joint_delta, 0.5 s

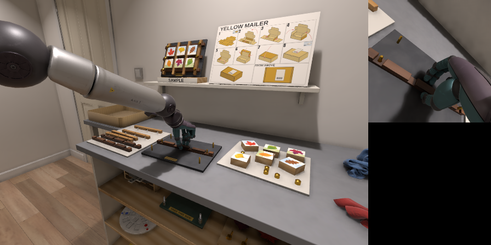R joints 29 48 30 70 -11 27 -20, 741 -82 852, 10 -2 -100, 97 21 9, 24, tips 15 27 124, 24 66 125, 7 66 126, -10 40 62, -21 39 57. Torso joints 528. Base. Camera 259 -519 1153, 71 64 -30, 66 -75 -1

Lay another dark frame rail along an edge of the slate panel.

R452396469583499497578499t500500500i500500500m500500500r500500504l501500503
